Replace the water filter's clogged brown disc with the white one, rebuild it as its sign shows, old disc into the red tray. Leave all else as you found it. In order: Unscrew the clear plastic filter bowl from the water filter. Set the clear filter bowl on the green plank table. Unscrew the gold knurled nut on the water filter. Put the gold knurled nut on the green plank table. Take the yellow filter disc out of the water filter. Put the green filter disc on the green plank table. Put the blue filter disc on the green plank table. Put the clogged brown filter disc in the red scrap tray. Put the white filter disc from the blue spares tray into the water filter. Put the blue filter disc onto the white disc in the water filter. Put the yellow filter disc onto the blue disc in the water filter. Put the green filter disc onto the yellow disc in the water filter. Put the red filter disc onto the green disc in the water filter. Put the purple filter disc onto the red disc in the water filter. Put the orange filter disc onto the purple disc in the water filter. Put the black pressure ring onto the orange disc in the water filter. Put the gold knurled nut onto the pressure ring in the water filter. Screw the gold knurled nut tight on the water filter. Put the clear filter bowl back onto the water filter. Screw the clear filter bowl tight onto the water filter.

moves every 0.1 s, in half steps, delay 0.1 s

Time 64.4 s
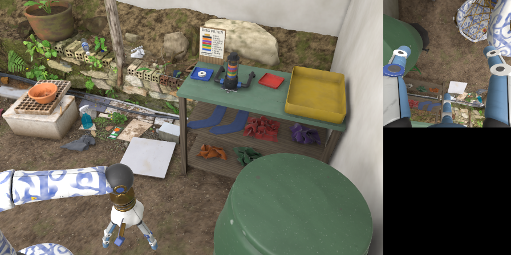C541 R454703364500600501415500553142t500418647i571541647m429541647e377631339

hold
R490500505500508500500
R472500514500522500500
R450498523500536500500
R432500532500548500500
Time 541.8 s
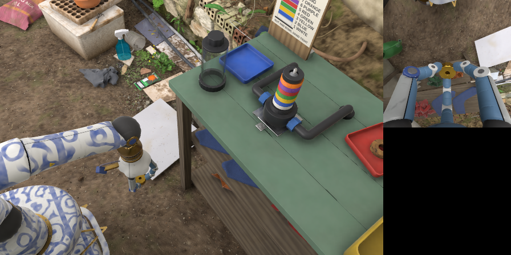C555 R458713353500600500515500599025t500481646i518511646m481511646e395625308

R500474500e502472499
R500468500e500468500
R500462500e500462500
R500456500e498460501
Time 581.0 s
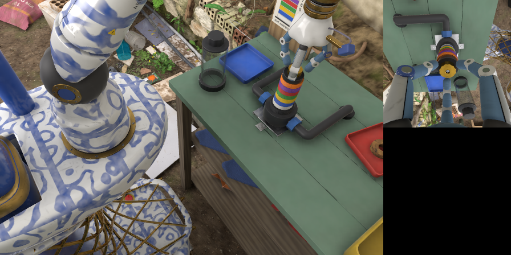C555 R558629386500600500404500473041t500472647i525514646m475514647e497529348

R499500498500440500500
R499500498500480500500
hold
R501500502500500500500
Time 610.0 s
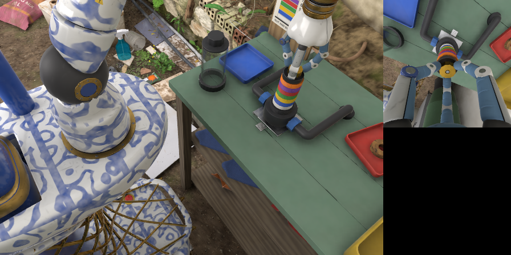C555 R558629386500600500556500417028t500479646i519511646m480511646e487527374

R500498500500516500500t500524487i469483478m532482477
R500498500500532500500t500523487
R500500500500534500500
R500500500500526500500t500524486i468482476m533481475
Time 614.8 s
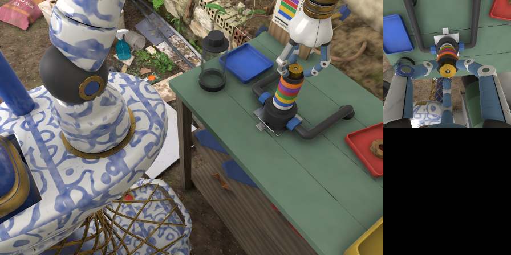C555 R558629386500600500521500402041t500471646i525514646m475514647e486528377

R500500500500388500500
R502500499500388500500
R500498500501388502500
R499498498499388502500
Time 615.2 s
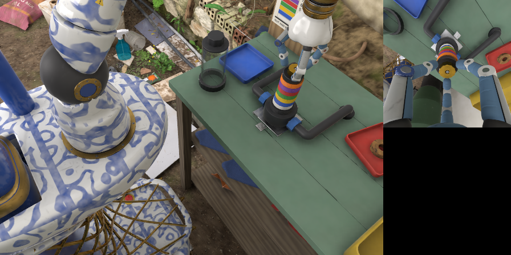C555 R558629386500600500587500450041t500471646i525514646m475514647e488527371

R500500500500388500500
R500500500500390500500
R500500500501388502500
R500500500501388502500
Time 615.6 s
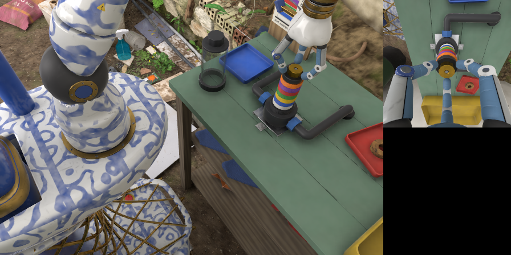C555 R558629386500600500595500532041t500471646i525514646m475514647e489526366

R500500500500388500500
R500500500500388500500
R500500500498388501500
R502500499498388501500
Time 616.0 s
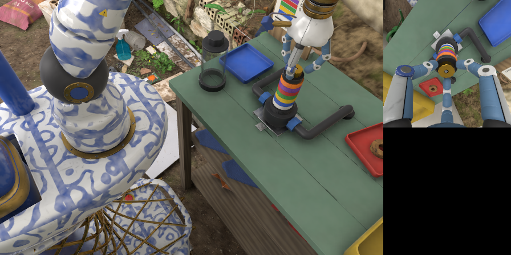C555 R558629386500600500539500592041t500471646i525514646m475514647e491526362

R500500500501388502500
R499500498501390502500
R499500498500390500500
R500500500500388500500
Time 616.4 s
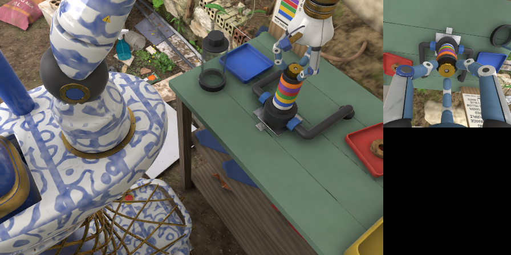C555 R558629386500600500458500591041t500471646i525514646m475514647e493527357

R500500500498386501500
R500500500498388501500
R500498500501390502500
R500498500501390502500
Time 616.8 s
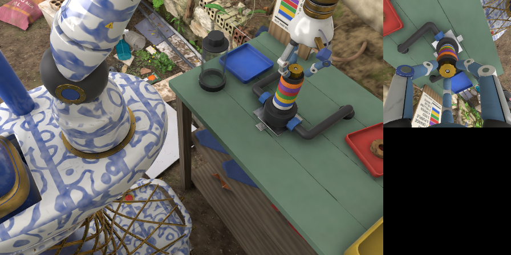C555 R558629386500600500404500528041t500471646i525514646m475514647e495527352

R500500500500406500500
R500502500500422500500
R500502500500430500500e515512465
R500500500500454500500e518514460
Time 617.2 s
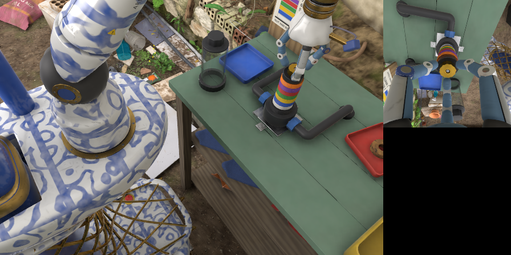C555 R558629386500600500408500461041t500471646i525514646m475514647e497529347

hold
R500498500
hold
R500500500500500500500t500501501i499500501m502499500
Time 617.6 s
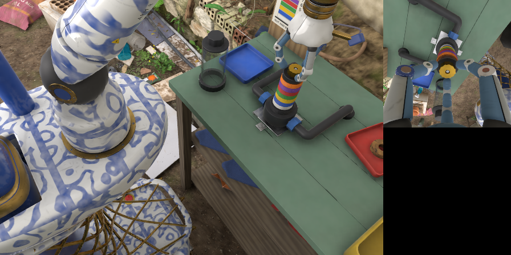C555 R558629386500600500414500449041t500471646i525514646m475514647e498530344

R500500500500496500500t500506501i494497501m507496500e506504490
R500500500500490500500t500511500i490495500m510494500e511510478
Rt500508497i489494496m511494496e508508483
Rt500521490i474485484m526485484
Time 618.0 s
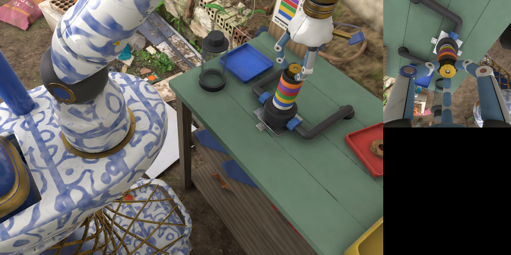C555 R558629386500600500416500445029t500478647i520511647m480511647e499531341

Rt500531480i462478468m539478467
R500498500500502500500t500535476i458476461m542477461
R500498500500536500500e503502495
R500500500500578500500
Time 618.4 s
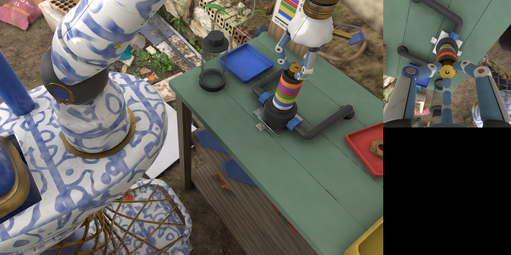C555 R558629386500600500414500448025t500480645i518510646m482510646e500531341

R500500500502600499500t500533478m541476462
R499498502501608498500
R498498501499608498500
R500498500500606500500
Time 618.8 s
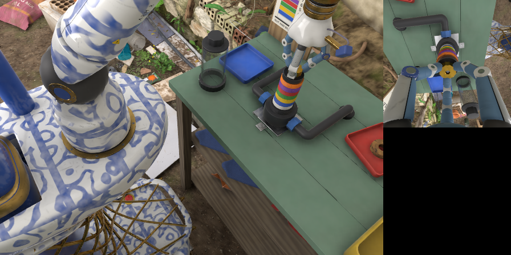C555 R558629386500600500402500521024t500481645i518511646m482510646e497529346

R500498500500606500500
R498498501500606500500
R499498502499608498500
R501500502501606498500
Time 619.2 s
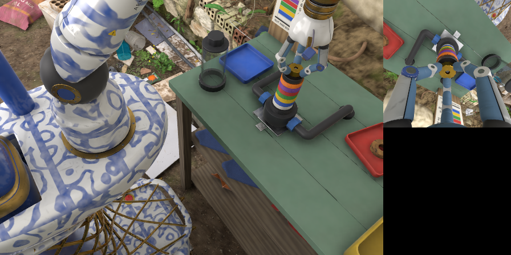C555 R558629386500600500447500585024t500481645i518511646m482510646e495528351

R499500502502606499500
R499498502500606500500
R501498502500608500500
R501498502500606500500
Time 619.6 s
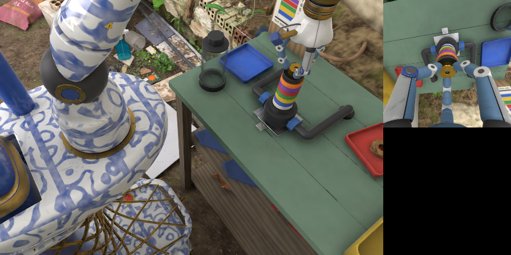C555 R558629386500600500525500597024t500481645i518511646m482510646e493527356

R501500502500608500500
R501500502499606498500t500532479m542477461
R501500502501590498500
R501500502502572499500
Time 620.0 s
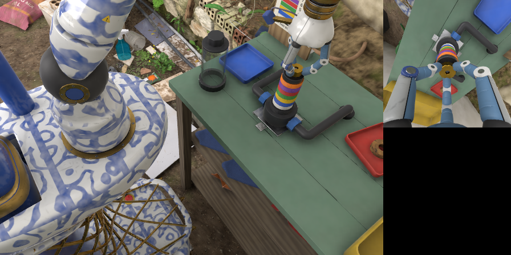C555 R558629386500600500586500550024t500481645i518511646m482510646e492526360

R501498502500554500500
R501498502500540500500
R501500502500526500500
R501500502
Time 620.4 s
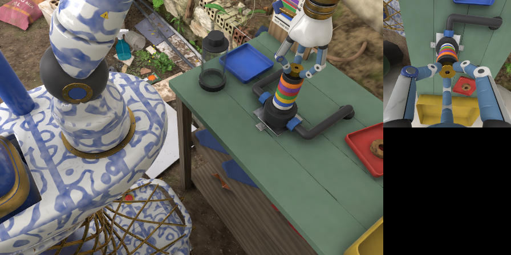C555 R558629386500600500599500514024t500481645i518511646m482510646e491526362

hold
hold
R501496502
R501494502
R501494502
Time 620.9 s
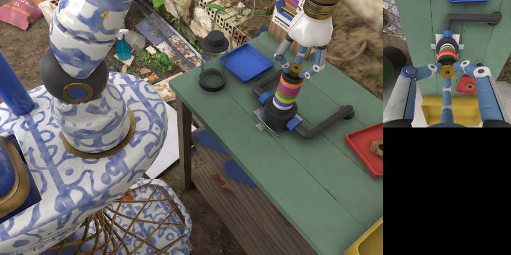C555 R558629386500600500599500512024t500481645i518511646m482510646e491526362

hold
hold
hold
R501498502500454500500
R501496502500410500500
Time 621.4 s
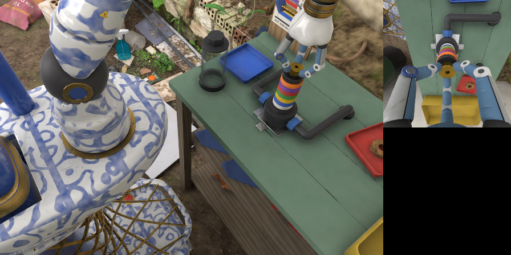C555 R558628386500600500599500516024t500481645i518511646m482510646e491526362

R501496502500394500500
R501498502500392500500
R502498501500390500500
R502498501500390500500
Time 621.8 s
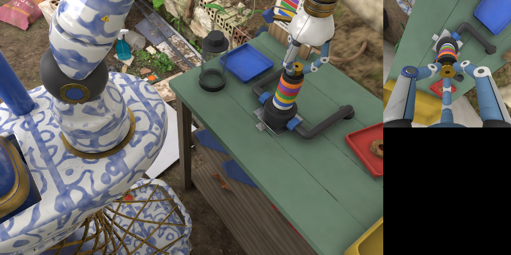C555 R558628386500600500560500580024t500481645i518511646m482510646e492526357

R501498502498390501500
R501498502498390501500
R501498502501390502500
R501498502501390502500
